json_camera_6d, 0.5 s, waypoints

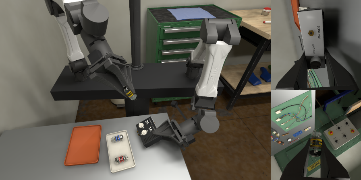R -18 5 439, 47 87 -17, 80 -50 -35, 21. L 85 174 623, -86 51 8, 42 59 69, 35. Camera 583, -2 -76 -65
{"right": {"position": [-0.018, 0.005, 0.439], "rotation": [0.388, -0.024, 0.921, 0.795, -0.496, -0.348], "gripper": 0.021}, "left": {"position": [0.085, 0.174, 0.623], "rotation": [-0.307, -0.622, 0.721, 0.417, 0.593, 0.689], "gripper": 0.035}}

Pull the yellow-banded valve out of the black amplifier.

{"right": {"position": [-0.028, 0.043, 0.467], "rotation": [0.541, -0.282, 0.792, 0.723, -0.324, -0.610], "gripper": 0.018}, "left": {"position": [0.084, 0.184, 0.628], "rotation": [-0.320, -0.624, 0.713, 0.551, 0.490, 0.675], "gripper": 0.056}}
